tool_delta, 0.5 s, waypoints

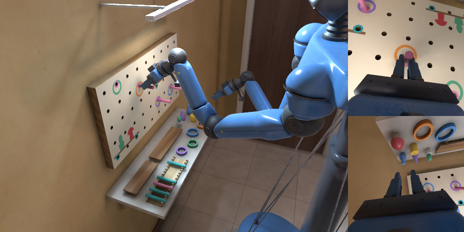R 213 770 1385, -70 65 31, -41 0 -91, 27. L -154 532 1086, -68 67 30, -41 0 -91, 14. Base. Camera 949, -2 54 84, 100 5 0

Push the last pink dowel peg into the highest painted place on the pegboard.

R500500501 L500500501500500500513
